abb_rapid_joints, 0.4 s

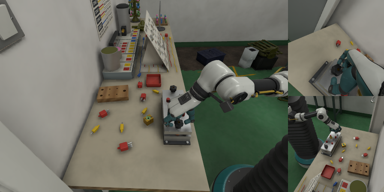R joints 7 9 96 2 -68 10, 484 -298 84, -2 -1 -100, 99 -16 -2, 25, tips 16 19 106, 17 75 108, 7 44 74, -10 40 65, -22 40 57. Torso joints 443. Base. Camera 701 2 550, -21 -71 -67, -95 32 -4
MoveAbsJ [7.2,8.7,95.9,1.9,-67.5,10.4], vmax, fine, tool0;
g_MoveTo 25.1;
Set_thumb [16.3,19.2,106.4];
Set_index [16.6,74.8,107.9];
Set_middle [6.5,43.8,73.7];
Set_ring [-9.9,40.2,65.0];
Set_little [-21.7,39.6,57.1];
Set_torso [443.1];
Set_base [0.0,0.0,0.0];

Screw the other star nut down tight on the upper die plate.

MoveAbsJ [13.9,22.1,89.4,46.6,-75.8,-43.1], vmax, fine, tool0;
g_MoveTo 19.5;
Set_thumb [16.3,23.2,106.4];
Set_index [16.6,69.8,107.9];
Set_middle [6.5,44.0,74.1];
Set_ring [-9.9,40.1,65.1];
Set_little [-21.3,38.6,59.9];
